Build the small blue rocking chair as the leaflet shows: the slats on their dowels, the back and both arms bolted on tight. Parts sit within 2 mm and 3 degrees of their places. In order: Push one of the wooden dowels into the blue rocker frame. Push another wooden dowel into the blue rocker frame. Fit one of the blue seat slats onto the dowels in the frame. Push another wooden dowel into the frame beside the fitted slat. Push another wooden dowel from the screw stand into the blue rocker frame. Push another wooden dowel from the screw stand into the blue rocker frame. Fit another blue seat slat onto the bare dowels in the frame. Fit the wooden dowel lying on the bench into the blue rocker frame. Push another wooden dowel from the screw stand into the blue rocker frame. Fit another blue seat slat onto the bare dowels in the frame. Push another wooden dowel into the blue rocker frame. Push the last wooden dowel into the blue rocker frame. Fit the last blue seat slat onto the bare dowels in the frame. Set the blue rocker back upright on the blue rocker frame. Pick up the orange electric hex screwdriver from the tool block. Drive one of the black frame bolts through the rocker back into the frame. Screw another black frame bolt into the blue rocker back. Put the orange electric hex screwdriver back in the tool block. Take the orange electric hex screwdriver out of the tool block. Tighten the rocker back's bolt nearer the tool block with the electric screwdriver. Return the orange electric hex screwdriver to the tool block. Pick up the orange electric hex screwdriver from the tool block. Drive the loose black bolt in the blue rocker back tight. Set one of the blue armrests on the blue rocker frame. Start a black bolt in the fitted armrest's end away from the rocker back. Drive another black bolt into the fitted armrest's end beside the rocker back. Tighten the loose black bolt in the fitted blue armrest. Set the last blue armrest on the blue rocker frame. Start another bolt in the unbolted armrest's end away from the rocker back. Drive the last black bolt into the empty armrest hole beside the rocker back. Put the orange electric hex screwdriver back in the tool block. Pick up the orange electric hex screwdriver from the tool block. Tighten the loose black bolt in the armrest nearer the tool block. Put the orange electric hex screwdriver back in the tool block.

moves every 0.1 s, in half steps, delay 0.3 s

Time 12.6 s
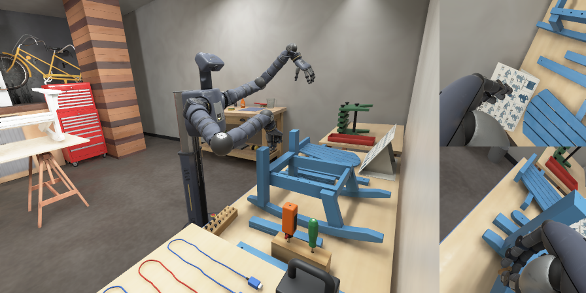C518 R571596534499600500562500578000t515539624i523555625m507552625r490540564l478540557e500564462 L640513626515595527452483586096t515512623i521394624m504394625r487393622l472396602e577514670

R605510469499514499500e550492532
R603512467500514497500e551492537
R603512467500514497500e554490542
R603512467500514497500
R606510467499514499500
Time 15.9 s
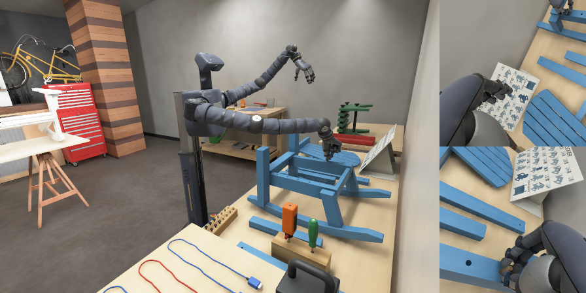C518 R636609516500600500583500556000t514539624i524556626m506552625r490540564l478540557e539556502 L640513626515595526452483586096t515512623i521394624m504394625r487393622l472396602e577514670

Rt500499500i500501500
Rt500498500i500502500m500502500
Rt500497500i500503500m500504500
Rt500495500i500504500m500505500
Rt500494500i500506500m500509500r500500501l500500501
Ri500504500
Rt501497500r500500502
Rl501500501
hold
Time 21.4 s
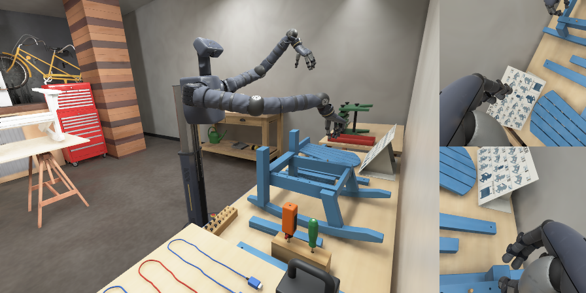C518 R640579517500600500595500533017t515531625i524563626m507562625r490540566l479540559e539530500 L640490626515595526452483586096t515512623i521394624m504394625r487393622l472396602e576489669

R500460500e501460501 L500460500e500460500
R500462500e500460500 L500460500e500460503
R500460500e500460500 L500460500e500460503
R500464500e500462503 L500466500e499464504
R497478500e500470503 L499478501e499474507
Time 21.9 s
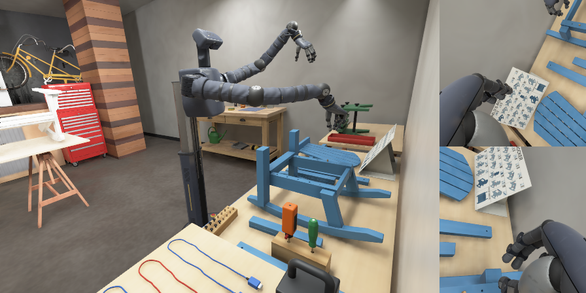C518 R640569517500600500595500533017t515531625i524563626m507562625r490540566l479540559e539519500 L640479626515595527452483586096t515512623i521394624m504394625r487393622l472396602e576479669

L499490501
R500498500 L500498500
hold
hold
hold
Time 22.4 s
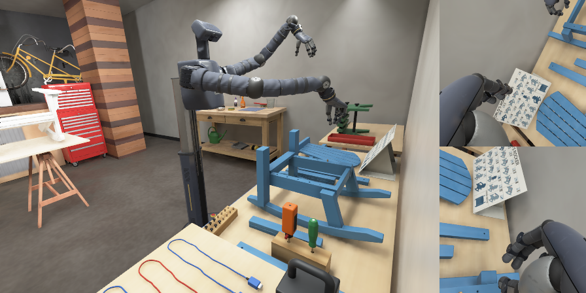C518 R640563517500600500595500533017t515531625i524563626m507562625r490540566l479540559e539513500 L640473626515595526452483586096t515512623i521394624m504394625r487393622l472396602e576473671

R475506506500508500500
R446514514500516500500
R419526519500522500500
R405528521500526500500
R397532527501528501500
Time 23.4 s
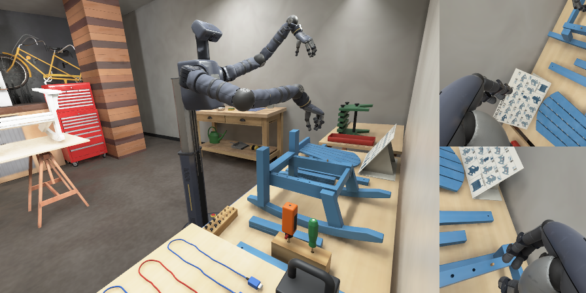C518 R611571524500600500600500504017t515531625i524563626m507562625r490540566l479540559e519526476 L640473626515595526452483586096t515512623i521394624m504394625r487393622l472396602e576473670

R395534526499530501500
R397534524501528501500
R397538516501526501500e462536496
R397542507500524503500e458532494
R401548492499522501500e446530489
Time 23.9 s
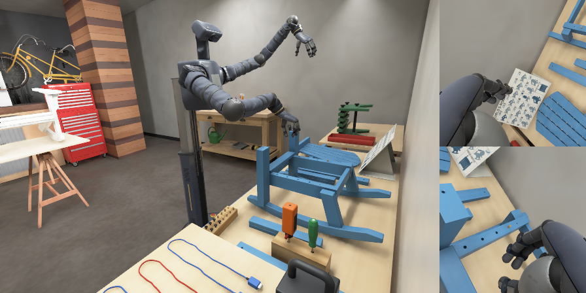C518 R584580531501600500597499477017t515531625i524563626m507562625r490540566l479540559e508535473 L640473626515595527452483586096t515512623i521394624m504394625r487393622l472396602e576473670

R405552479499518501500e436526482
R409556463500512503500e426514472
R416556453500508503500e418502463
R424558444e414490462
R429558438e411480462
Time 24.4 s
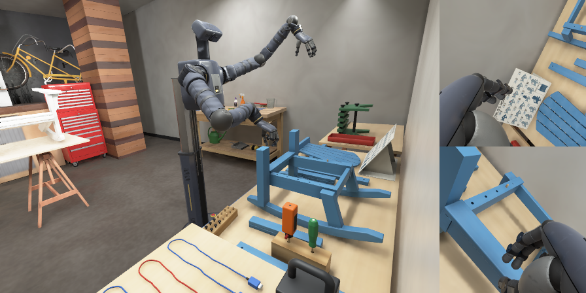C518 R558592530501600500591499459017t515531625i524563626m507562625r490540566l479540559e492542468 L640473626515595526452483586096t515512623i521394624m504394625r487393622l472396602e576473670

R432560432500500500500e414472465
R432560432e418468469
R432558432e425466476
R432558432e431466482
R432558432e438466486
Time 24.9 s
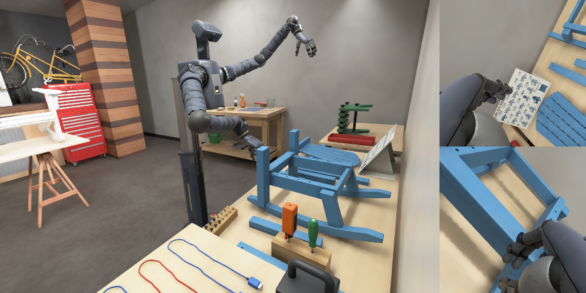C518 R538608514500600500590500456017t515531625i524563626m507562625r490540566l479540559e469537459 L640473626515595526452483586096t515512623i521394624m504394625r487393622l472396602e576473670

R432560432e446470489
R433558434e453474493
R433558434e459478496
R433556434e467482499
R438556438
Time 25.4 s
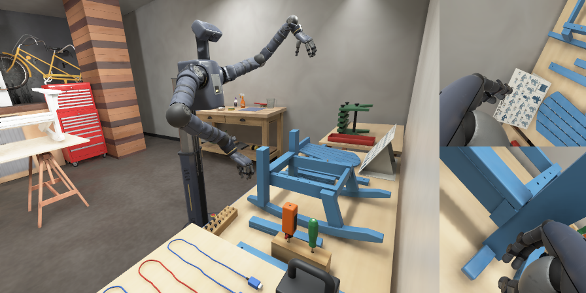C518 R520624496500600500590500457017t515531625i524563626m507562625r490540566l479540559e454529456 L640473626515595526452483586096t515512623i521394624m504394625r487393622l472396602e576473670

R455552455
R476546476
R492528492
hold
hold
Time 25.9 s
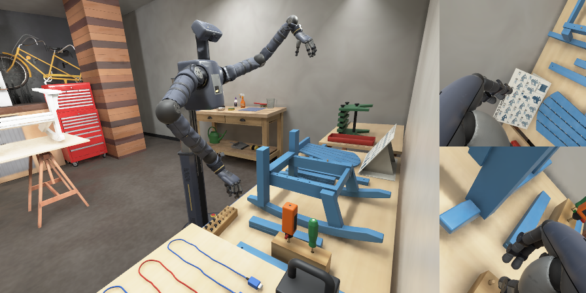C518 R505638481500600500590500457017t515531625i524563626m507562625r490540566l479540559e448528456 L640473626515595527452483586096t515512623i521394624m504394625r487393622l472396602e576473670

R501500501
R501502501
R500516500
R500530500
R500538503
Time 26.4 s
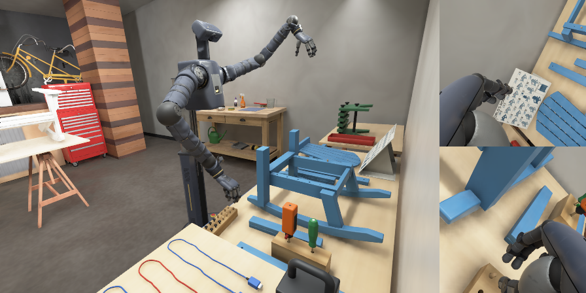C518 R504641481500600500590500456017t515531625i524563626m507562625r490540566l479540559e448529457 L640473626515595526452483586096t515512623i521394624m504394625r487393622l472396602e576473670

R500538503
R499532501
R500526500
R499516499
hold
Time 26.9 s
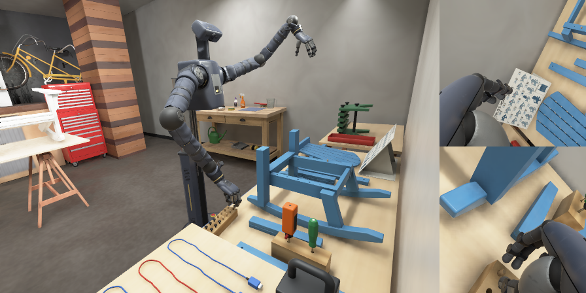C518 R505649481500600500590500456017t515531625i524563626m507562625r490540566l479540559e450535460 L640473626515595526452483586096t515512623i521394624m504394625r487393622l472396602e576473670

hold
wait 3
R500498500
hold
hold
hold
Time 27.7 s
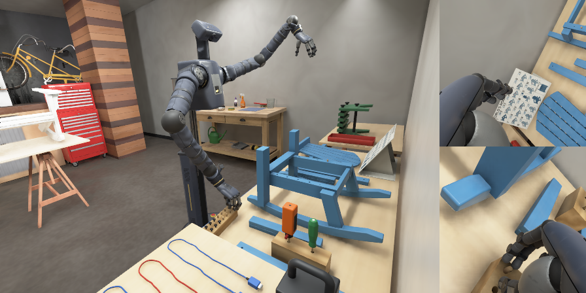C518 R504652481500600500590500456017t515531625i524563626m506562625r490540566l479540559e451537460 L640473626515595527452483586096t515512623i521394624m504394625r487393622l472396602e576473670

Rt500506500i500493500m500496501
hold
Rt500506499i500493499m500495500
Rt500506499i500493499m500494499
Rt500505500i500494500m500494500
Rm500495500
R500494500t500500499i499499499m500499499
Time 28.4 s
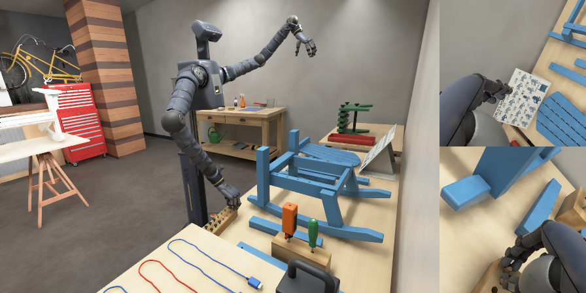C518 R504652481500600500590500456005t515537624i524556626m507557626r490540566l479540559e451537460 L640473626515595527452483586096t515512623i521394624m504394625r487393622l472396602e576473670

R500480500t500500499r500500499
R500466500l500500499
R501458501r500500498e496468484
R508450494
R524440484l500500499
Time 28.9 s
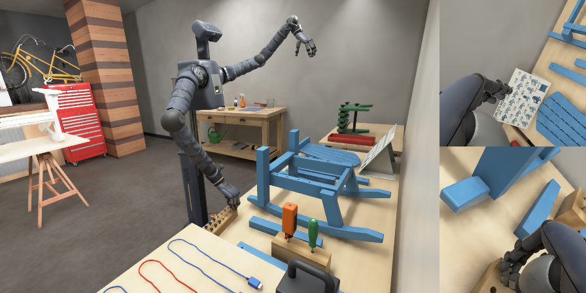C518 R504649481500600500590500456000t515538624i524553625m507554625r490540565l479540559e450534459 L640473626515595527452483586096t515512623i521394624m504394625r487393622l472396602e576473670

R541434470
R559430457
R569428450
R572428448
R573428446
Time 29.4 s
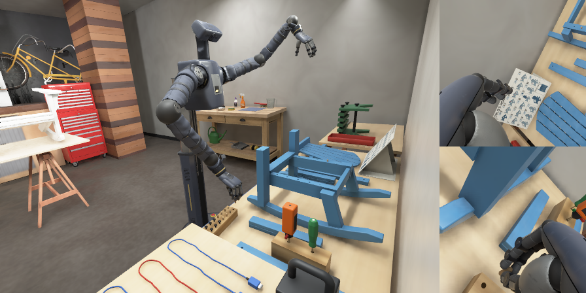C518 R511634476500600500590500456001t515538624i524553625m507554625r490540564l479540557e449523454 L640473626515595526452483586096t515512623i521394624m504394625r487393622l472396602e576473670

R573430449
R576432452
R583436459e531482491
R592444467e547494493
R602454480e561506496
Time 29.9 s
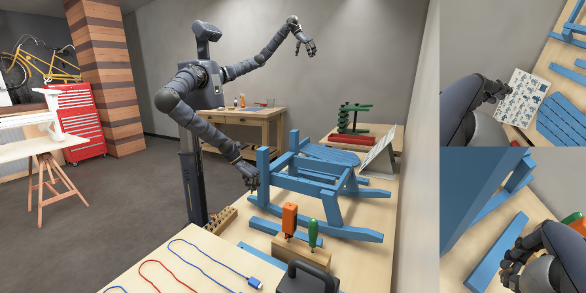C518 R530615463500600500590500457001t515538624i524553625m507554625r490540564l479540557e451514451 L640473626515595527452483586096t515512623i521394624m504394625r487393622l472396602e576473670

R607466491e571516500
R610476503e582522506
R610488514e591522511
R610494522
R610498525
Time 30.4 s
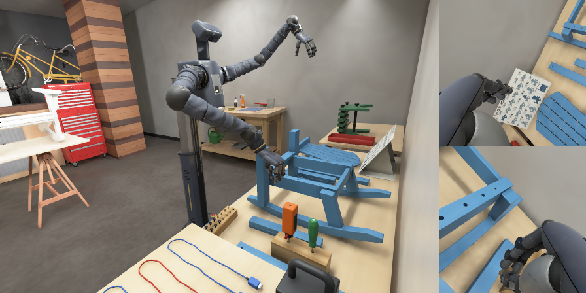C518 R556602457500600500590500457001t515538624i524553625m507554625r490540564l479540557e468515451 L640473626515595527452483586096t515512623i521394624m504394625r487393622l472396602e576473670

R609500527
R589510521
R554526514
R521532504
R503520500
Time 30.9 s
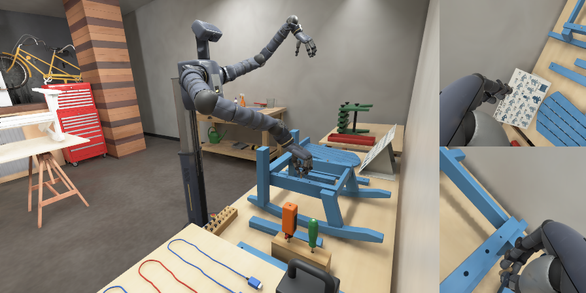C518 R585602462499600500590501457001t515538624i524553625m507554625r490540564l479540557e492522458 L640473626515595527452483586096t515512623i521394624m504394625r487393622l472396602e576473670

Rt499501500
hold
hold
R503502503
R503506503t500501499
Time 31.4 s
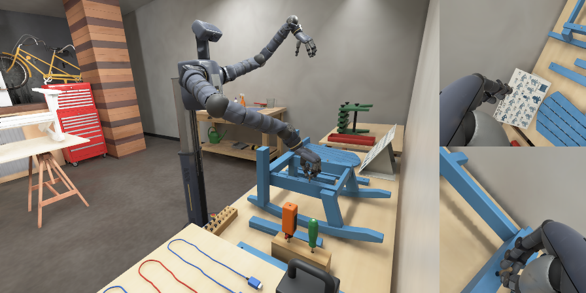C518 R590606463500600500590500456001t515538624i524553625m507554625r490540564l479540557e496525460 L640473626515595527452483586096t515512623i521394624m504394625r487393622l472396602e576473670

R501508501
R499508499
R499506499
R499506501t501501500
R499506501e503496500
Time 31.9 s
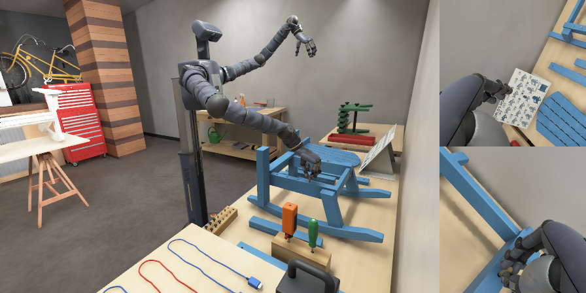C518 R590608464500600500590500456001t515538624i524553625m507554625r490540564l479540557e496525461 L640473626515595526452483586096t515512623i521394624m504394625r487393622l472396602e576473670

R500504500
Rt500501500
hold
hold
Rt500501500
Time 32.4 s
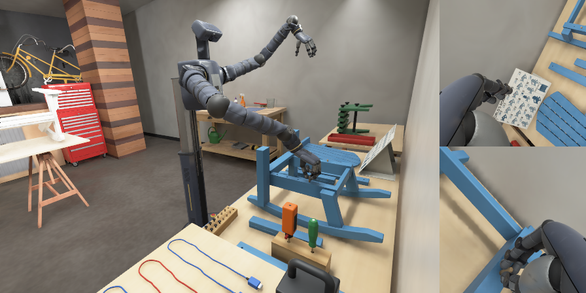C518 R590609464500600500590500456001t515538624i524553625m507554625r490540564l479540557e497525461 L640473626515595526452483586096t515512623i521394624m504394625r487393622l472396602e576473670

Rt500500499
Rt500498500i500502500m500502500
Rt500497500i500503500m500503500
Rt500496500i500505500m500505500
Rt500495500i500508500m500506500r500500501l500500501
hold
Rr500500502
Rl500500501
hold
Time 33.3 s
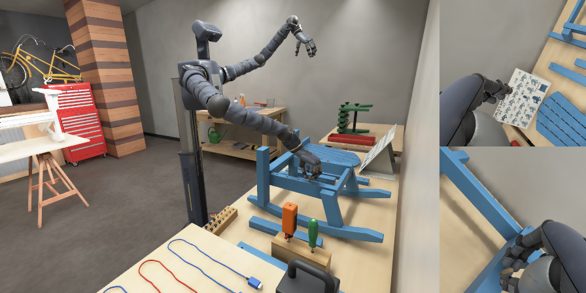C518 R590609464500600500590500456012t515533624i524559625m507560625r490540564l479540558e497525461 L640473626515595526452483586096t515512623i521394624m504394625r487393622l472396602e576473670

R500492500
R500478500
R506472497
R514476491m500501500
R518488490
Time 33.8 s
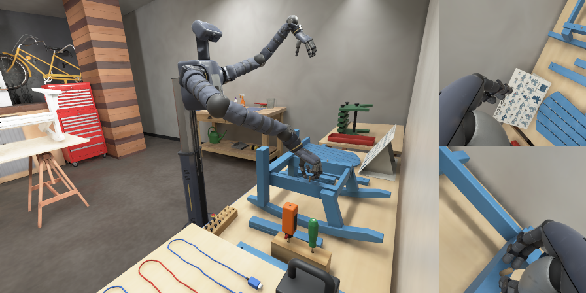C518 R590607464500600500590500456016t515531624i524562625m507562625r490540566l478540559e496524460 L640473626515595527452483586096t515512623i521394624m504394625r487393622l472396602e576473670

R517498491
R510506493
R503510497
R500516500
R499520501
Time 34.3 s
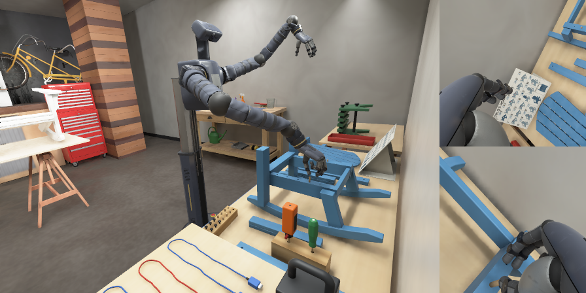C518 R594604462500600500590500456016t515531624i524562625m507563625r490540566l478540559e499523461 L640473626515595526452483586096t515512623i521394624m504394625r487393622l472396602e576473670

R497526500
R499534499
R499540499t501500501
R499546499
R497554497
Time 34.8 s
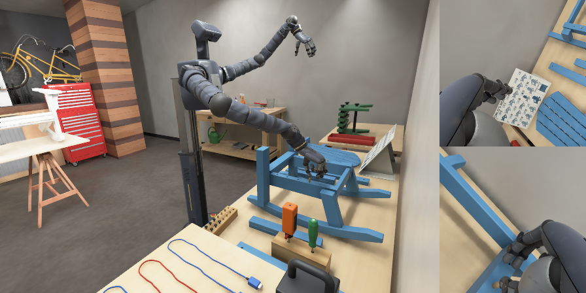C518 R594607462500600500590500456017t514531624i524562625m507563625r490540566l478540559e500525462 L639472627515595526452484586096t515512623i521394624m504394625r487393622l472396602e576473670

R496560496t503500501
R494560494t504501501
Rt505501501
R496546493t506500501
R496528493e496504499
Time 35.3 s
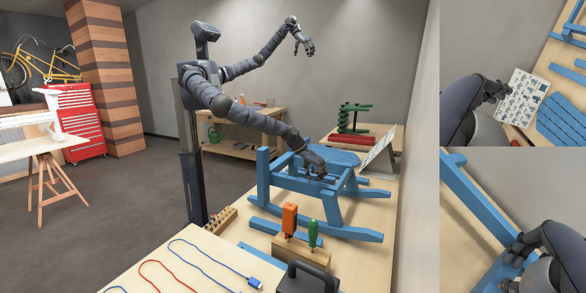C518 R595610463501600500590500456017t512531624i524562625m507563625r490540566l478540559e501527464 L638472627515595526452484586096t515512623i521394624m504394625r487393622l472396602e576473670

R497506494t507499502e492492492
R499482496
R501462499t505499501
R499454501t499500500
R497466503t497500499
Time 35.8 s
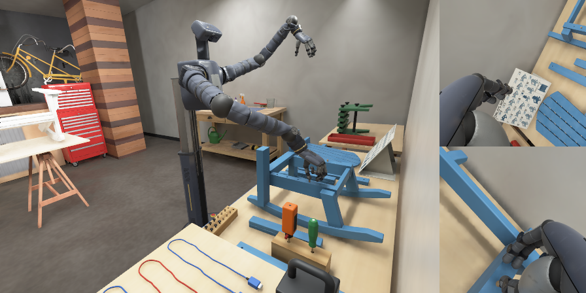C518 R594609462499600500590501456017t518531625i524562625m507563625r490540566l478540559e500525462 L640473625514595527452483586096t515512623i521394624m504394625r487393622l472396602e576473670

Rt496500499
R501498499
hold
hold
hold
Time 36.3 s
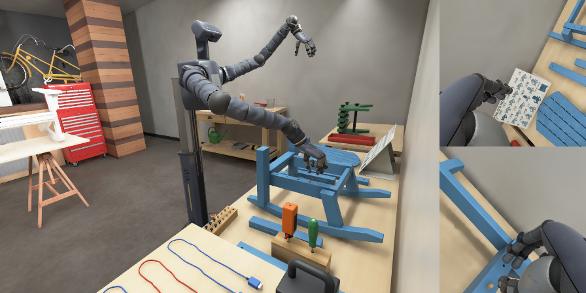C518 R594602462500600500590500456016t515531624i524562625m507563625r490540566l478540559e499522460 L640473626515595526452484586096t515512623i521394624m504394625r487393622l472396602e576473670

hold
R497498503
hold
hold
hold
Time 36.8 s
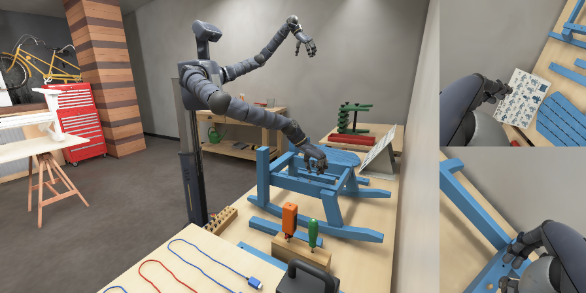C518 R594602462500600500590500456016t515531624i524562625m507563625r490540566l478540559e498522460 L640473626515595526452483586096t515512623i521394624m504394625r487393622l472396602e576473670

hold
R499480507
R500464517
R504468547
R506486576e517500508
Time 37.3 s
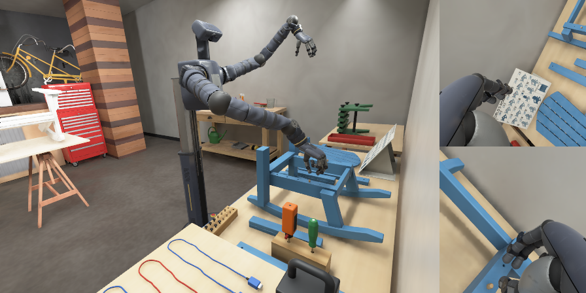C518 R594601462500600500590500456016t515531624i524562625m507563625r490540566l478540559e498522460 L640473626515595527452483586096t515512623i521394624m504394625r487393622l472396602e576473670

R507496595e527506516
R509496596e531510520
R507498598e531514523
R506498596e533516527
R504498592e534514528
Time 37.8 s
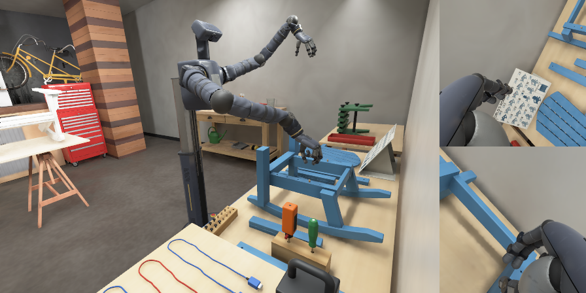C518 R595596481500600500590500456016t515531624i524562625m507563625r490540566l478540559e502522462 L640473626515595527452483586096t515512623i521394624m504394625r487393622l472396602e576473670

R506496585
R506496568
R504498549
R503500525
hold
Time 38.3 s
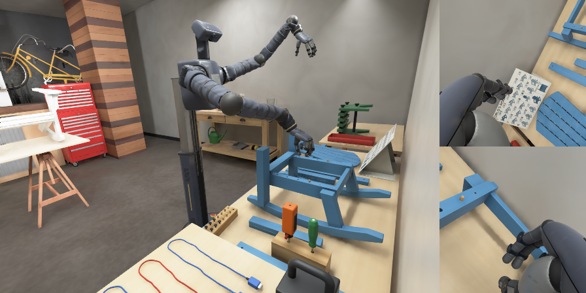C518 R597595504500600500590500456016t515531624i524562625m507563625r490540566l478540559e511526469 L640473626515595527452483586096t515512623i521394624m504394625r487393622l472396602e576473670

hold
hold
hold
hold
hold
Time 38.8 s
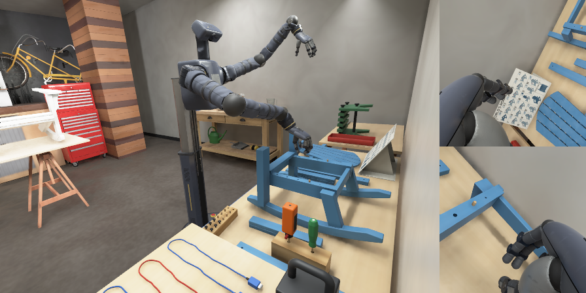C518 R597595507500600500590500456016t515531624i524562625m507563625r490540566l478540559e512526471 L640473626515595527452483586096t515512623i521394624m504394625r487393622l472396602e576473670

R501502499
hold
hold
hold
B500500505
B500500519
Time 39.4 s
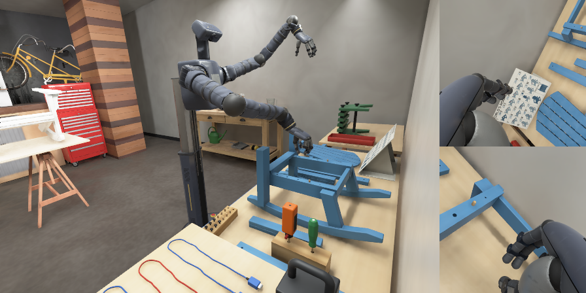C518 R598596507500600500590500456016t515531624i524562625m507563625r490540566l478540559e512526471 L640473626515595527452483586096t515512623i521394624m504394625r487393622l472396602e576473670

L500500503 B500500538
R500498506 L500500508 B500500551
B500500551
B500500539
B500500520
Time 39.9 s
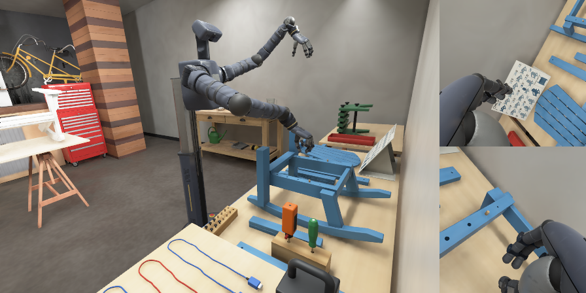C518 R605596519500600500594500465016t515531624i524562625m507563625r490540566l478540559e523526475 L636473641512595528444483581096t515512623i521394624m504394625r487393622l472396602e568473680

L499498487 B506500505
R500502489 B518500498
B532500498
B544500499
L520510503 B552500500
